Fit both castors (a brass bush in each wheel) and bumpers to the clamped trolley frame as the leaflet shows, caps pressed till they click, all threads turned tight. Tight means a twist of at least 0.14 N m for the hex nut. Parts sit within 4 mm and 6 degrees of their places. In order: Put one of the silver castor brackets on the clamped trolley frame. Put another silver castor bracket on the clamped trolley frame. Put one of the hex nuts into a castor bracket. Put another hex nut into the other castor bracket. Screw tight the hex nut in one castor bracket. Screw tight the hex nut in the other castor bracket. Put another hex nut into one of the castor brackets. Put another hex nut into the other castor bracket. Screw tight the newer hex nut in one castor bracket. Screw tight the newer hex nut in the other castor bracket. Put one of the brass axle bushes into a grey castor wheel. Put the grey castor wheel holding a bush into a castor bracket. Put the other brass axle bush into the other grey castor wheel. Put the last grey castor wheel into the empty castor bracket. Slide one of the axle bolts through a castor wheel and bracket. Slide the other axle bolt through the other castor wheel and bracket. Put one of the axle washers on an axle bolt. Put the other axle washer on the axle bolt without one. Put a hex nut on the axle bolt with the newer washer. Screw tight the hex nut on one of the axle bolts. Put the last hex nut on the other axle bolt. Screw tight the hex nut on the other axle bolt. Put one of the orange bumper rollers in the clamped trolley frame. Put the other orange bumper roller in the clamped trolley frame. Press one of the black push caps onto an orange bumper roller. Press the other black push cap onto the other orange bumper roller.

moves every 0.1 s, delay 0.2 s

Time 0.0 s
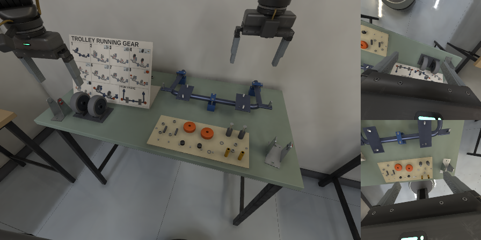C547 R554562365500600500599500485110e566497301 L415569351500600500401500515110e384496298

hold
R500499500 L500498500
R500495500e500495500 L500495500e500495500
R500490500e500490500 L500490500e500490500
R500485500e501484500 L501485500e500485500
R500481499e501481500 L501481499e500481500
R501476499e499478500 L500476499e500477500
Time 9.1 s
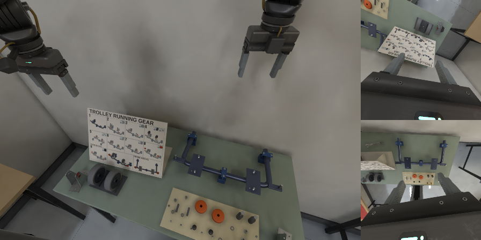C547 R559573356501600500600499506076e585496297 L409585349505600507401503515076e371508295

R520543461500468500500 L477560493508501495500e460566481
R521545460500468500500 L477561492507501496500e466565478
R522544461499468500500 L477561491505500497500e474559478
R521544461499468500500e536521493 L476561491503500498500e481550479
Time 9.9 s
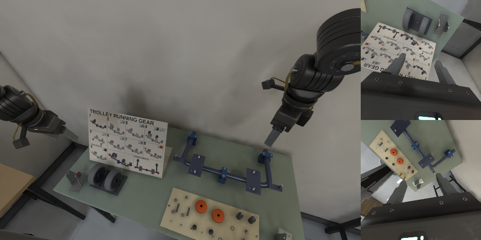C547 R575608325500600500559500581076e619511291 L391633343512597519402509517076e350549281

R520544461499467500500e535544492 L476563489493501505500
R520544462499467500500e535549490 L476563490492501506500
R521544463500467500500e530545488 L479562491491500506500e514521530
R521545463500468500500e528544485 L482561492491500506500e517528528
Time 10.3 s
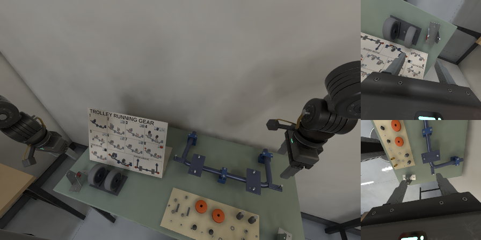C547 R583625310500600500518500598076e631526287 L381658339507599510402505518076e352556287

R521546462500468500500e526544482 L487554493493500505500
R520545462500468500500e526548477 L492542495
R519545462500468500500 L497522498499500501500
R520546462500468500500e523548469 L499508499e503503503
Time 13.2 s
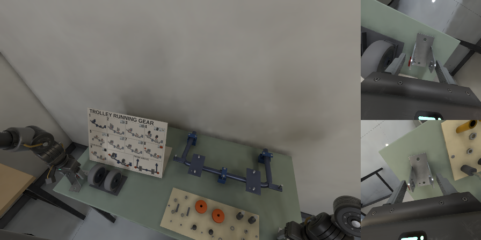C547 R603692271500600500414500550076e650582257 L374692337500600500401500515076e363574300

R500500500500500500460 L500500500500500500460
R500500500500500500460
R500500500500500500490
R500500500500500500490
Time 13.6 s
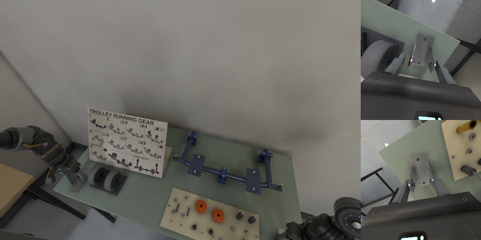C547 R603692271500600500414500550056e650582257 L374692337500600500401500515076e363574301

R500500500500500500490 L500499500500500500460
L500499500500500500460
L500499500500500500490
L500499500500500500490
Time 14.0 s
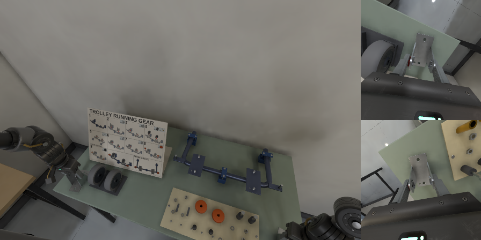C547 R603692271500600501414500550056e650582257 L374692337500600500401500515056e363574300

L500499500500500501490
hold
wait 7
R500494500 L500493499
R500486501500501500500 L501484499500501500500
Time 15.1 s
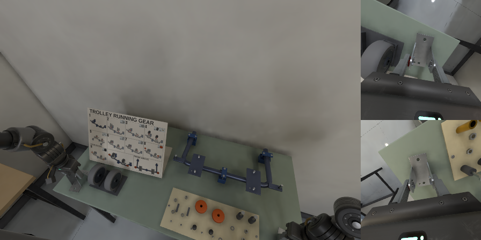C547 R603692271500600501414500550056e650582257 L374692337499600500401499515056e363574300

R500472505500509500500 L503467501500506500500
R499461510500520500500e504477505 L507451501500513500500e488471490
R498459518500533500500e502476511 L514441502500521500500e489467491
R497465525500543500500e498480516 L523441502500527499500e491470495
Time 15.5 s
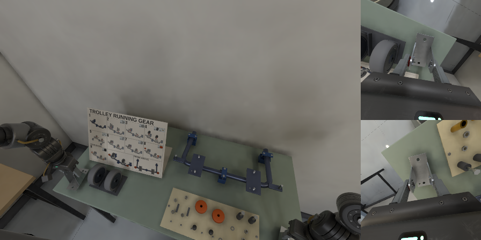C547 R603683273500600500420500560056e652577257 L375682337499600500403499523056e359567297

R497473530500548500500e496486518 L531446504499531499500
R497477532500549500500e494488519 L537449506499532500500
R497480533500548500500e493488520 L543453507500532500500
R497482533500549500500e491489521 L548456506500532500500
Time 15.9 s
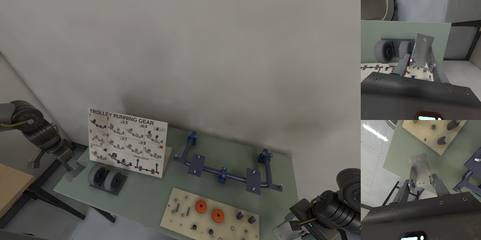C547 R602672284500600500469500595056e651570263 L386660338500600500419500558056e358557297

R497483533500548500500e493489519 L551461506500531500500
R497484532500548500500e492491518 L553465506500531500500
R497485533500548500500e491492518 L555469507500531500500
R496486533500549500500e490494518 L558472507499531500500
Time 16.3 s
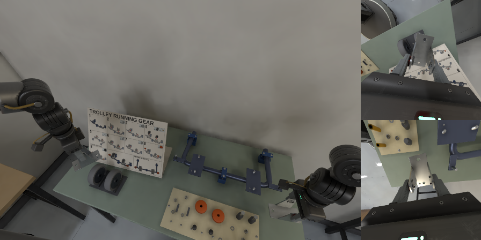C547 R601665296500600500534500594056e648566271 L405645341499600500450499586056e364549305

R496487533501549500500e490494517 L559475508499531500500
R497488533501548500500e489495517 L560478507500530499500
R497490533501548500500e488496518 L561481507500530499500
R497493532500549500500 L561484507500531500500
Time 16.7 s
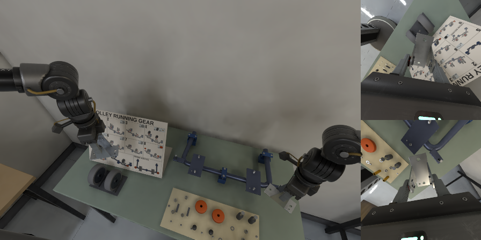C547 R599661309500600500584500554056e643564278 L428635344500600500490500599056e379543318

R496497531500549500500 L561486508500531500500
R497503530500546500500 L562489508501531500500e556480525
R498512522501535500500 L562493507500531499500e559480521
R498517514501523500500 L563495508500533500500
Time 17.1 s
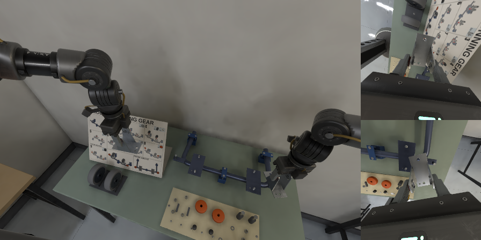C547 R598659322500600499600500491056e638565285 L452630347499600500531500595056e399537330

R499513505501511500500 L562498506500534500500
R500504502500504500500 L563500506501535499500
L561504507501536499500
L561508507500538500500
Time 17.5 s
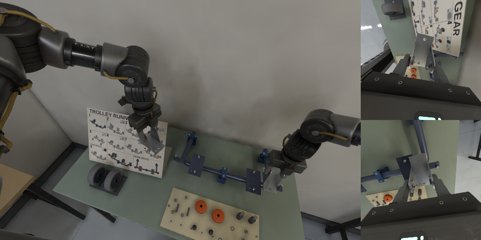C547 R598665326500600500595500470056e635569287 L476629350500600500570500571056e423534336

L559515507500542500500
R500499499 L556520507500545500500
L546526506501547499500
L535529504501547499500
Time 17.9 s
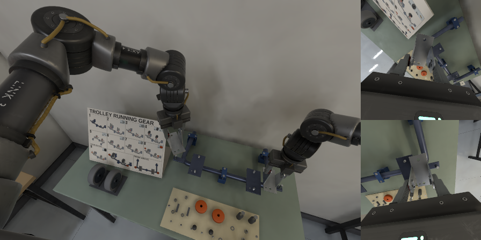C547 R598665326500600500595500470056e635569287 L499635353499600499597501523056e448538337

L518532502501537499500
L506532501501524500500
L499532500500511500500
L498531500
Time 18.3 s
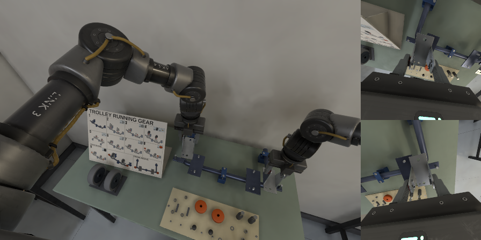C547 R598665326500600500595500470056e635569287 L509647354500600500596500472056e460545336

L498530499
L499529499
L499524499
L499518499
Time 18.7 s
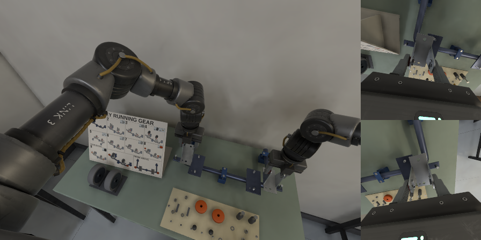C547 R598665326500600500595500470056e635569287 L509660354500600500595500469056e462555336

L499509499
hold
hold
hold
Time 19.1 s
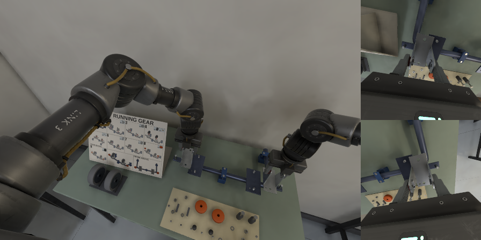C547 R598665326500600500595500470056e635569287 L509665354500600500595500469056e463559336

hold
hold
R499498499
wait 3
R495500501 L504500498
R490501502500501500500 L509501496
R483503504 L515503494
R480504505 L518504494
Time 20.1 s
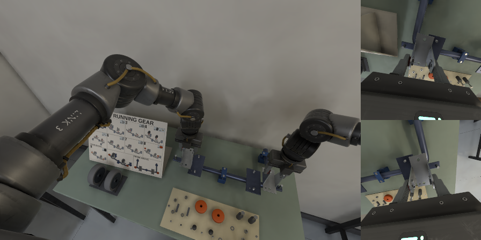C547 R596665326500600500595500470056e634569288 L511666354500600500595500469056e465559335

R478505506 L520505492501500499500e515512495
R479505506 L519505492
R483505505500501500500 L514505493
R488506503 L508505497
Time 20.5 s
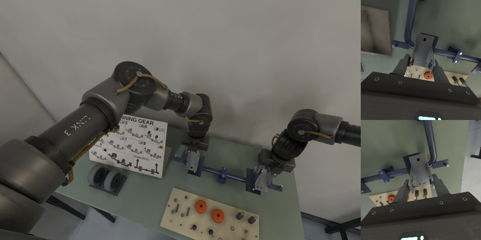C547 R588668329500600500595500469056e629572293 L518668351500600501595500469056e470564333

R494505501 L504505498
R497504500 L501503499
R499502500 L500503499
R500502500 L499502499
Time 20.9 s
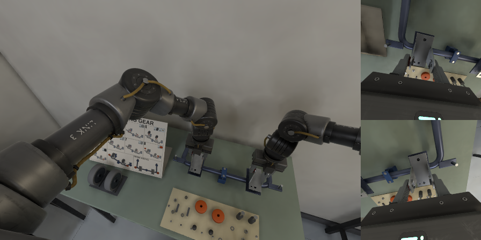C547 R585670330500600499595500468056e626574295 L521671350500600501595500469056e473566331

R500502500 L499503499500499500500
R500502499 L500502500
R499501499
L500499500
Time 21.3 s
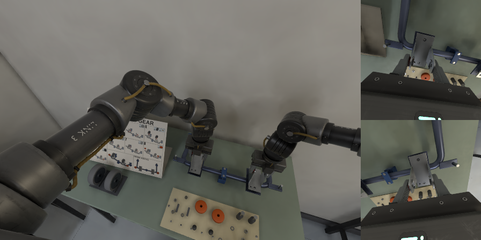C547 R585672330500600500595500469056e626575295 L520672350500600501595500470056e473567331

hold
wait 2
R500500499 L500500499
R500502499 L500502499
R500504499 L500504500e498509499
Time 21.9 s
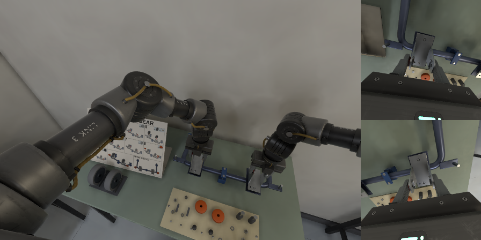C547 R585672330500600500595500469056e626575295 L520673350500600501595500470056e473567331

R500504500 L500504500e500511500
R500504500 L500504500
R500503499 L500503500
L500501500
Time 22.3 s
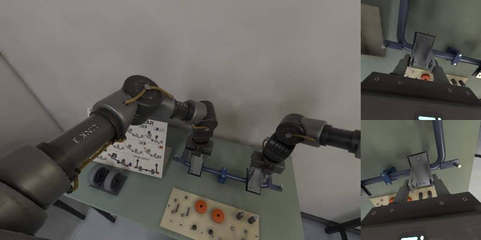C547 R585674330500600500595500468056e625577295 L520674350500600501595500470056e473571331

R500499499
hold
hold
L500502499501500500518
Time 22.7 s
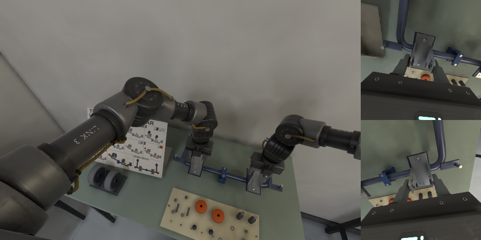C547 R585675330500600500595500469056e625577295 L521675351500600500595500470056e473571331

hold
hold
hold
hold
hold
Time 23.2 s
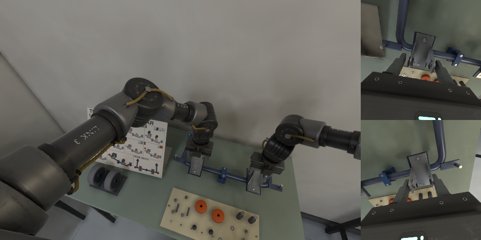C547 R585675330500600500595500469056e625577295 L521675350500600501595500470074e474571330

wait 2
L500496500
L499490500
L498476498500498500500
L495461494500495500500
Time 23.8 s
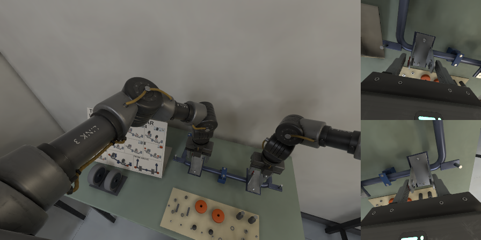C547 R585675330500600500595500469056e625577295 L521674351500600501595500470074e473570331

L487462482499486500500
L475482465499474500500
L466505452499466500460
L463521449499465500460
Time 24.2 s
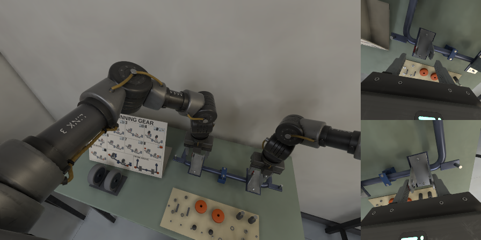C547 R585675330500600500595500469056e625577295 L516662344500600501599500487074e464562335

L465530451499468500460
L468537455499470500460e475536497
R500499500 L472544459500473500470e481540493
L476550465500475500500e484545489
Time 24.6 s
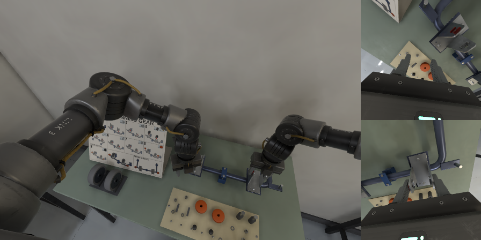C547 R585675330500600500595500468056e625577295 L503672325500600500595500532037e451574336

L482550473500481500500e488544487
L488544485500489500500e493534488
L494530493500495500500
L498515497
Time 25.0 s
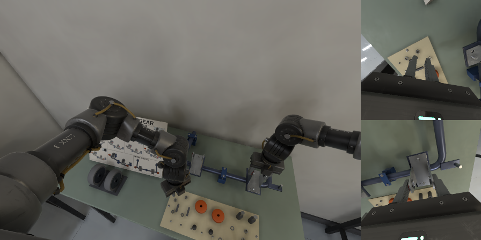C547 R585675330500600500595500469056e625577295 L495691315500600501583500556021e446591332

hold
hold
hold
L500511499500490500500
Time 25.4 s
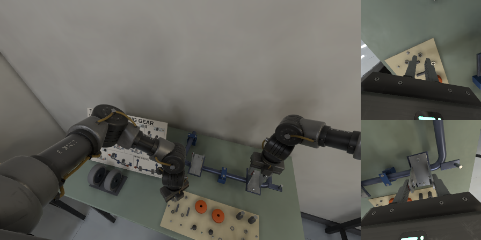C547 R585675330500600500595500468056e625577295 L494695314500600500582500557021e446593331

L500521498499482500500
L500525497499484500500
L500519499
L500513499
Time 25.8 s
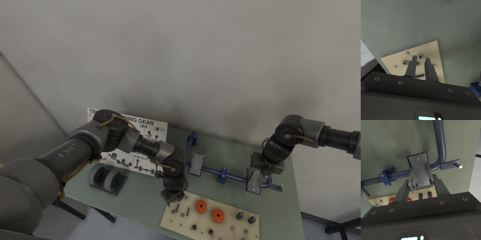C547 R585675330500600499595500469056e625577295 L495702313500600499572501570021e445599328

L500508499
L500504500
L500502500500500499479
hold
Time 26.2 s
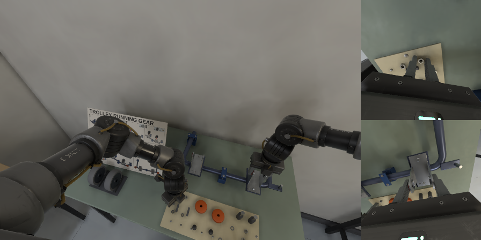C547 R585675330500600500595500469056e625577295 L495705313500600500571500570021e446601327

L500502500500500500500
L500502500
hold
hold
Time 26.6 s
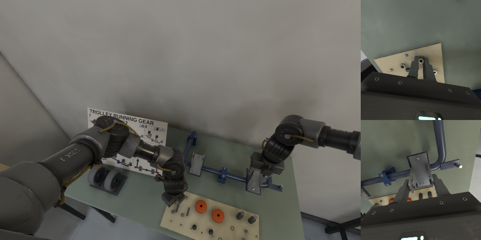C547 R585675330500600499595500468056e625577295 L495705313500600500571500570012e446601327

R500500500500500500518 L500496500
L498488500500502500500
L490471501500512500500
R500498499 L479459502500525500500
R500493499 L465461503500538500500e472460519
